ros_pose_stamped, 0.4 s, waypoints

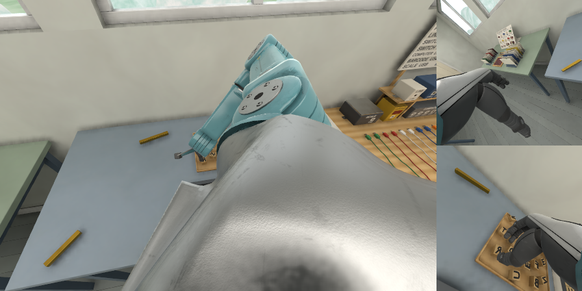R 271 -464 86, 0 0 -100, 46 -89 0, 36, tips 15 22 124, 24 72 126, 6 72 125. L 407 310 380, 0 0 -100, -100 0 0, 96, tips 15 12 123, 21 -106 124, 4 -106 125. Base. Head -70 51. Camera 48 -72 685, 22 -60 -77, -94 -34 0
right_pose: {position: {x: 0.2707, y: -0.4638, z: 0.0857}, orientation: {x: -0.971, y: -0.237, z: 0.000, w: 0.001}}
right_gripper: {position: 0.0355}
right_thumb: {thumb_x: 0.0151, thumb_y: 0.0217, thumb_z: 0.1244}
right_index: {index_x: 0.0239, index_y: 0.0722, index_z: 0.1257}
right_middle: {middle_x: 0.0062, middle_y: 0.0724, middle_z: 0.1250}
left_pose: {position: {x: 0.4067, y: 0.3095, z: 0.3796}, orientation: {x: 0.707, y: -0.707, z: 0.000, w: 0.000}}
left_gripper: {position: 0.0960}
left_thumb: {thumb_x: 0.0152, thumb_y: 0.0120, thumb_z: 0.1231}
left_index: {index_x: 0.0212, index_y: -0.1057, index_z: 0.1242}
left_middle: {middle_x: 0.0041, middle_y: -0.1062, middle_z: 0.1253}
base: {forward: 0.0000, left: 0.0000, turn_left: 0.000}
head: {pan: -1.219, tilt: 0.883}

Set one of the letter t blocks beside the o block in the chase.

right_pose: {position: {x: 0.3053, y: -0.5344, z: 0.0722}, orientation: {x: -0.974, y: -0.226, z: 0.002, w: -0.001}}
right_gripper: {position: 0.0357}
right_thumb: {thumb_x: 0.0152, thumb_y: 0.0216, thumb_z: 0.1244}
right_index: {index_x: 0.0238, index_y: 0.0723, index_z: 0.1257}
right_middle: {middle_x: 0.0062, middle_y: 0.0725, middle_z: 0.1250}
left_pose: {position: {x: 0.4067, y: 0.3094, z: 0.3796}, orientation: {x: 0.707, y: -0.707, z: 0.000, w: 0.000}}
